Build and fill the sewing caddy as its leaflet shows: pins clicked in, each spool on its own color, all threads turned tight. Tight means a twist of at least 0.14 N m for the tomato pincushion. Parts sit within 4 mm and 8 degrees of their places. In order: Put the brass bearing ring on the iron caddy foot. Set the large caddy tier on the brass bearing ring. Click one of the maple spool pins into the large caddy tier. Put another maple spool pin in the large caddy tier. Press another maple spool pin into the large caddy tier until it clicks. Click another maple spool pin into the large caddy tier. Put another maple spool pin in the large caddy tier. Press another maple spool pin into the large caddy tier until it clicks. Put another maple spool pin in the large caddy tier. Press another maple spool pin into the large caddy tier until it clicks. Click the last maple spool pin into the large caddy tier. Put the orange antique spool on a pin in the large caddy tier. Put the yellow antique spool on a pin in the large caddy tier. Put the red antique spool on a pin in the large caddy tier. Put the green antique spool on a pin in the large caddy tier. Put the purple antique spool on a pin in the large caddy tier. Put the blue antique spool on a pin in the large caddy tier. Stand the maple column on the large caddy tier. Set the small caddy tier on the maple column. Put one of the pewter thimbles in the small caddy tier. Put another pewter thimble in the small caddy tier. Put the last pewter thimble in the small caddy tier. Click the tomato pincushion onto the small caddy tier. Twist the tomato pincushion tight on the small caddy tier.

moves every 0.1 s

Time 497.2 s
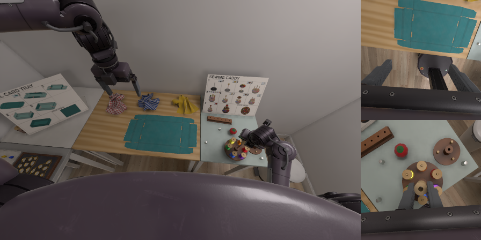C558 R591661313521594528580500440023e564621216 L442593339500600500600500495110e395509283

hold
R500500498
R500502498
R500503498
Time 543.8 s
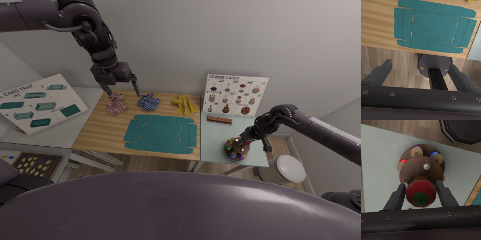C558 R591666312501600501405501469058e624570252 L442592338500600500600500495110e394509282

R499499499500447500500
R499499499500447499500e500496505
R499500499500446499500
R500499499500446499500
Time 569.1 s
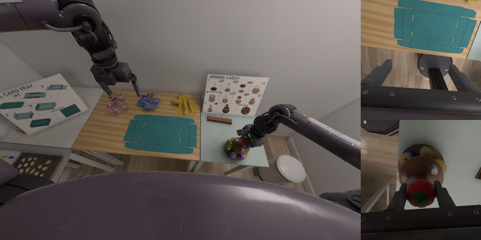C558 R591667312501600499494501600051e623573251 L442592338500600500600500495110e394509282

R499500500503551501500
R499500500503551500500
R499500500503551499500
R499500500503551499500
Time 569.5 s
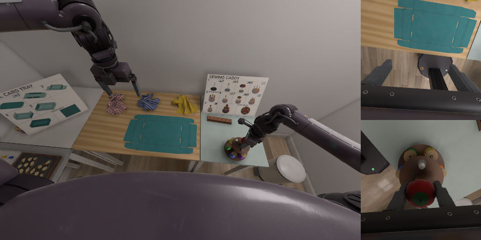C558 R591667312500600499567501575051e623575250 L442592338500600500600500495110e394509282

R500500500503551499500
R500500500502551499500
R500500499501551499500
R500500499501549499500e499502501
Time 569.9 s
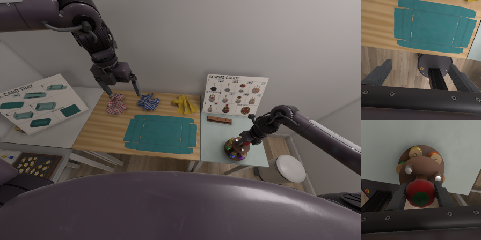C558 R591667312499600501600501506051e623576249 L442592338500600500600500495110e394509282

R500500499501542499500
R500500499500535499500
R500499499500526499500
R500499499500519499500
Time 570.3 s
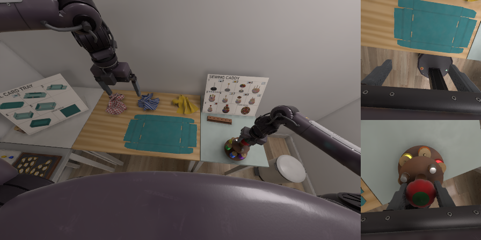C558 R591667312500600502589501454051e623576248 L442592338500600500600500495110e394509282

R500499499500513499500
R500500499500508499500
R500500499500504499500
hold
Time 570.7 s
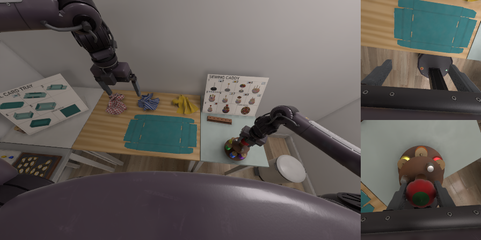C558 R591667312500600502582501443051e623577248 L442592338500600500600500495110e394509282

hold
hold
R500500499500505500500
R500500499500508500500
R500500499500506500500
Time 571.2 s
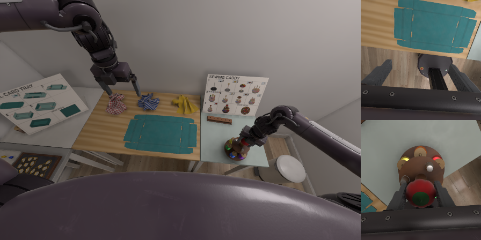C558 R591667312500600502579501439051e623577248 L442592338500600500600500495110e394509282

hold
hold
R499500499500502500514
hold
hold
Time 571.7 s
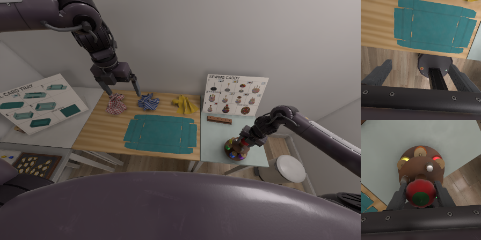C558 R591667312500600502578501438059e622577248 L442592338500600500600500495110e394509282

hold
R500498499
R500492499
R501484498
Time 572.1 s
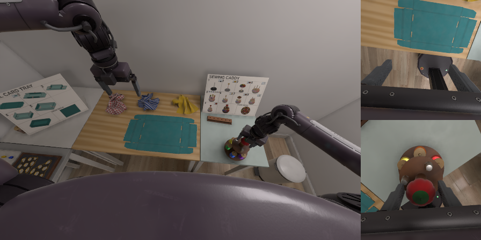C558 R591665312500600502578501437065e623577248 L442592338500600500600500495110e394509282

R503474497
R508467495e507479499
R515469493e509473495
R521474490
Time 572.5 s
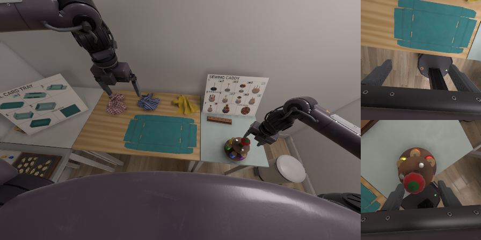C558 R596653310501600502577501437065e626567246 L442592338500600500600500495110e394509282

R525483487
R526490486
R520495490
R512497494
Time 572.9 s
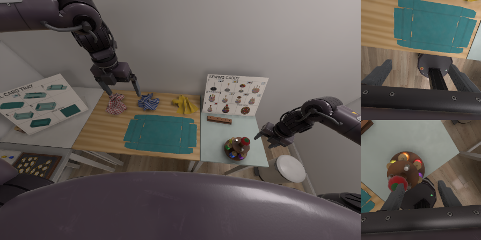C558 R606649306500600502578501437065e629558239 L442592338500600500600500495110e394509282

R505499496
hold
R499499499
hold
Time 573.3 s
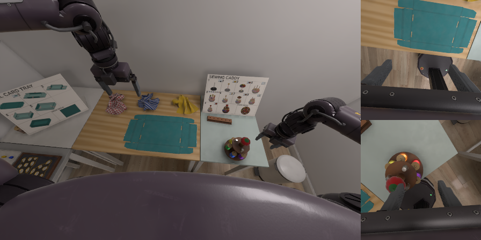C558 R607649305500600502578501437065e629556238 L442592338500600500600500495110e394509282

hold
hold
hold
hold
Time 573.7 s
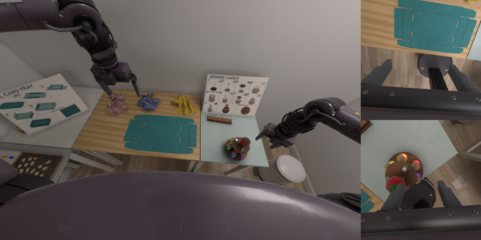C558 R607649305500600502577501437065e629556238 L442592338500600500600500495110e394509282

hold
hold
hold
hold
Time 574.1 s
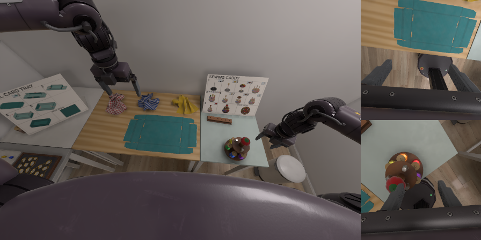C558 R607649305500600502577501437065e629556238 L442592338500600500600500495110e394509282

done
